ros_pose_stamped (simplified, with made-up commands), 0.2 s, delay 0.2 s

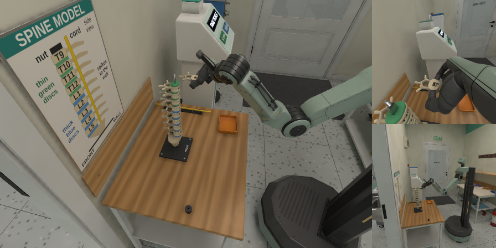R 716 298 360, 65 15 -75, 25 -97 3, 18, tips 22 30 129, 23 81 131, 8 54 76, -14 52 68. Base. Camera 312 887 825, 43 -56 -71, -80 -60 -1
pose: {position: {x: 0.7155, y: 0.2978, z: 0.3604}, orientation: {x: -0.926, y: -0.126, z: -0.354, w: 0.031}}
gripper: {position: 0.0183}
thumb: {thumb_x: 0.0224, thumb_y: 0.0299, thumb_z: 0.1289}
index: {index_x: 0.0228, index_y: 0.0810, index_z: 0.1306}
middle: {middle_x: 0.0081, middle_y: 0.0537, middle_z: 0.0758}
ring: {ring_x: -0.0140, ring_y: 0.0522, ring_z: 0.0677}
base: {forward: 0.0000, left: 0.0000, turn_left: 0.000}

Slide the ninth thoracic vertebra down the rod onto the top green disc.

pose: {position: {x: 0.7337, y: 0.3444, z: 0.4341}, orientation: {x: -0.924, y: -0.174, z: -0.336, w: 0.051}}
gripper: {position: 0.0033}
thumb: {thumb_x: 0.0232, thumb_y: 0.0359, thumb_z: 0.1266}
index: {index_x: 0.0240, index_y: 0.0734, index_z: 0.1279}
middle: {middle_x: 0.0081, middle_y: 0.0537, middle_z: 0.0757}
ring: {ring_x: -0.0141, ring_y: 0.0522, ring_z: 0.0677}
